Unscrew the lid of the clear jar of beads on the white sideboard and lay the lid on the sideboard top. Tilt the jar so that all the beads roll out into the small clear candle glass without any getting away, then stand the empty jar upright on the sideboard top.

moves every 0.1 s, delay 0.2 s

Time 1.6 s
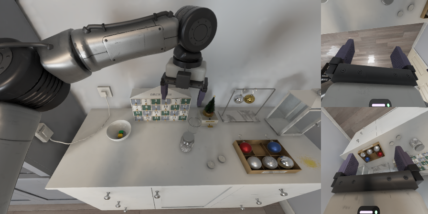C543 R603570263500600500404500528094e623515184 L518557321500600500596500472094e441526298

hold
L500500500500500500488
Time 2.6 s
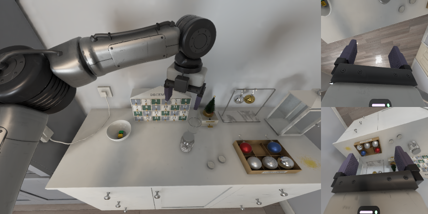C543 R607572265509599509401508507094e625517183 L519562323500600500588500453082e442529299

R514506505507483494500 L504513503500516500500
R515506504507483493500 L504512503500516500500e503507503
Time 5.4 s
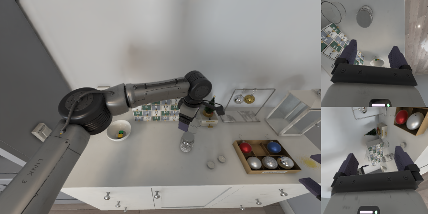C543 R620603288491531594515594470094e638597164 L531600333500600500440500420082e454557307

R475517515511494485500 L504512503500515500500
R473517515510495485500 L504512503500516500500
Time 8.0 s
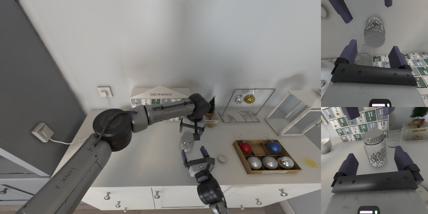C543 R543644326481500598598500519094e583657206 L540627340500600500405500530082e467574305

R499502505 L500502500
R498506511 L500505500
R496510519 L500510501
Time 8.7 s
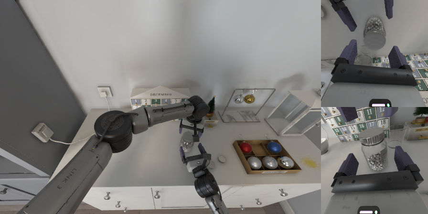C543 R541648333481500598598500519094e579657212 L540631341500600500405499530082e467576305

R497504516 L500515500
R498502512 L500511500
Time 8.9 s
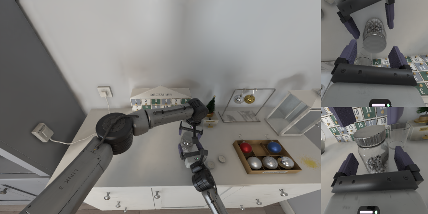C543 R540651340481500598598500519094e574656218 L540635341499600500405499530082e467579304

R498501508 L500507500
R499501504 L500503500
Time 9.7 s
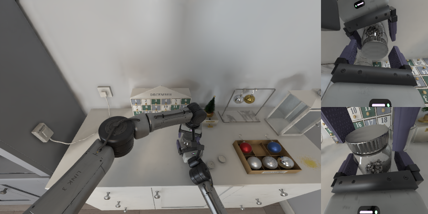C543 R539652344481500598598500519094e572655221 L540639341500600500405500530082e468581304

R500500500500500500460 L500500500500500500460
R500500500500500500460 L500500500500500499460
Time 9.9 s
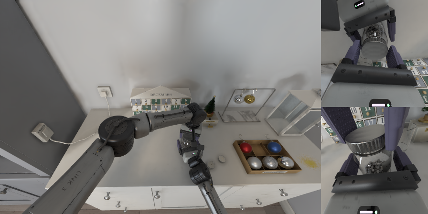C543 R539652344481500598598500519080e572655221 L540639341499600500405499530060e468580304

R500500500500500500460 L500500500500500500490
R500500500500500500490 L500500500500500500490
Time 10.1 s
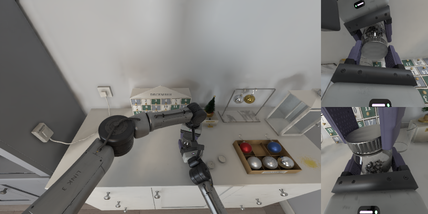C543 R539652344481500598598500519071e572655221 L540639341500600500405500530060e468580304

R501500500500500500490 L500500500500500500490
R500500500500500500490
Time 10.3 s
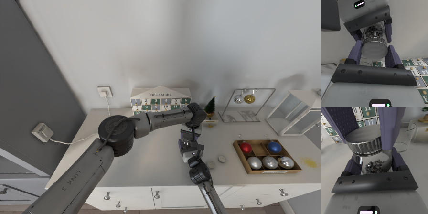C543 R539652344481500598598500519071e572655221 L540639341500600500405500530059e468580304

hold
hold
hold
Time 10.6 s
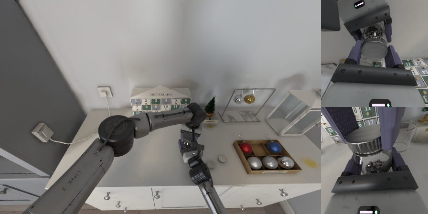C543 R539652344481500598598500519071e572655221 L540639341500600500405500530059e468580304

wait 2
L500500500500492500500
L500500500500482500500
L500500500500471500500
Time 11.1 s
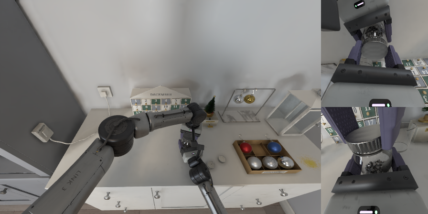C543 R539652344481500598598500519071e572655221 L540639341500600500404500529059e468580304

L500500500500462500500
L500500500500453500500e501498500
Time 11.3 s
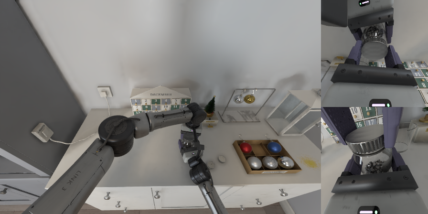C543 R539652344480500598598500520071e572655221 L540639341500600500400499507059e468581304

L500500500500448500500
L500500500500445500500
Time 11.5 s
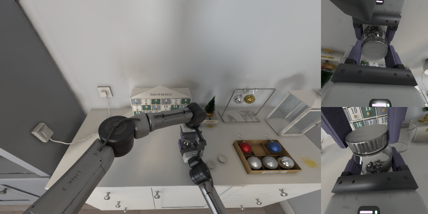C543 R539652344481500598598500519071e572655221 L540639341500600500401500484059e468581304

L500500500500444500500e500499500
L500500500500445500500
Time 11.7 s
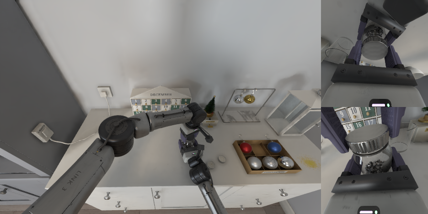C543 R539652344481500598598500519071e572655221 L540639341500600500415499447059e468580304

L500500500501445500500
L500500500501444500500e499497500
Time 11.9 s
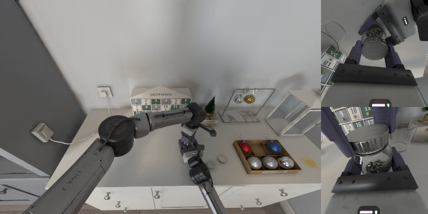C543 R539652345481500598598500519071e572655221 L540639341500600500452499412059e468580304

L500500501500445500500
L500500501500445500500
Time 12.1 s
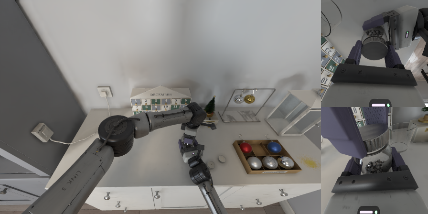C543 R539652344481500598598500519071e571655221 L540639340500600500491500400059e468580304

R500500499 L500500501501445500500
L500500500501444500500e501498501
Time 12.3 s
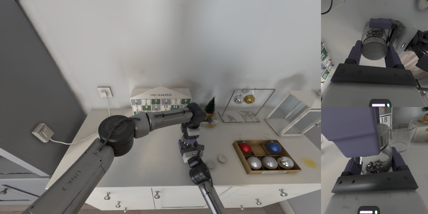C543 R539652345481500598598500519071e571655221 L540640341500600499531499405059e468580304

L500500501500444500500
L500500501500444500500
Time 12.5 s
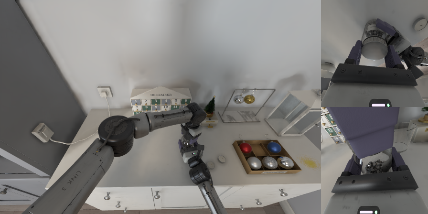C543 R539652345481500598598500519071e571655221 L540639340500600500566500425059e468580304

L500500501500444501500e501498499
L500500501500445501500
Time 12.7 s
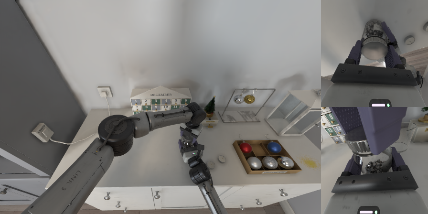C543 R539652345481500598598500519071e572655221 L540639340500600499586499448059e468580304

L500500501500445500500
L499500500501445500500e499497501
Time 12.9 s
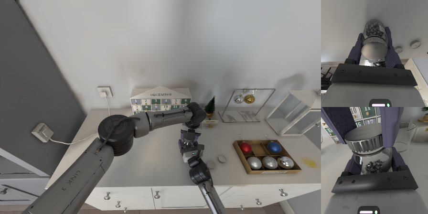C543 R539652345481500598598501519071e572655221 L540639341500600499599500487059e468580304

L499500500501445500500
L499500501500444500500
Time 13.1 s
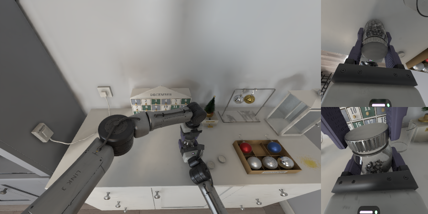C543 R539652345481500598598500519071e572655221 L540639340501600500593500536059e468579304

L500500501500445500500
L500500501500445501500e502498499
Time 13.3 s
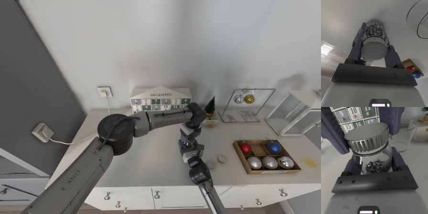C543 R539652345481500598598500519071e572655221 L540639340501600500571499570059e467579304

L499500500500446500500
L499500500500455500500
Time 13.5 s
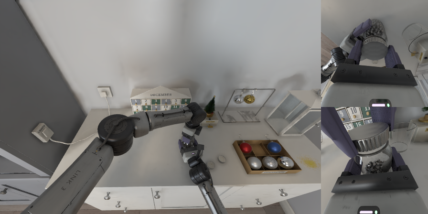C543 R539652345481500598598500519071e572655221 L540639341500600500547500588059e468579304

L499499500500468500500
L500498501500483500500
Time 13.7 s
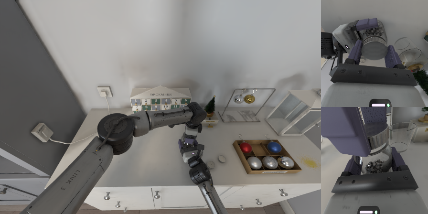C543 R539651344481500598598500519071e572655221 L540638341500600500504500600059e467579304

L500497501500494500500
L500496500
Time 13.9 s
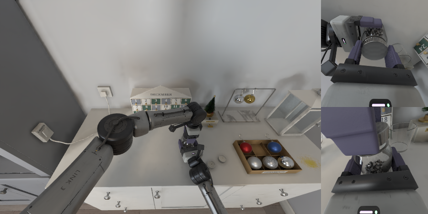C543 R539651344481500598598500519071e572655221 L540638341500600500490500599059e467579304

L500495500
hold
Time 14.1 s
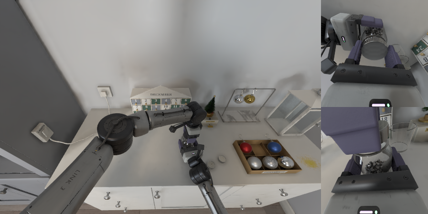C543 R539651344481500598598500519071e572655221 L540638341500600500488500599059e467578304

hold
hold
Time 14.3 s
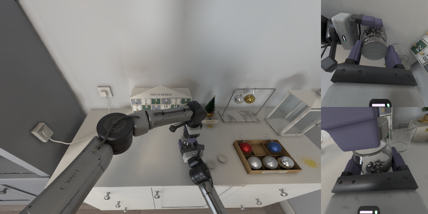C543 R539651344481500598598500519071e572655221 L540637341500600500489500599059e467578304

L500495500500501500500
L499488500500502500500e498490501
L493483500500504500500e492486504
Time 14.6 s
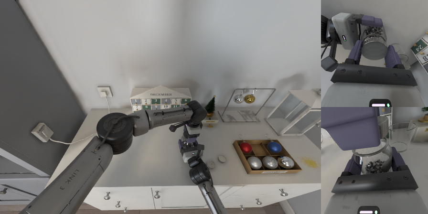C543 R539651344481500598598500519071e572655221 L540637341500600500489500599059e467577304

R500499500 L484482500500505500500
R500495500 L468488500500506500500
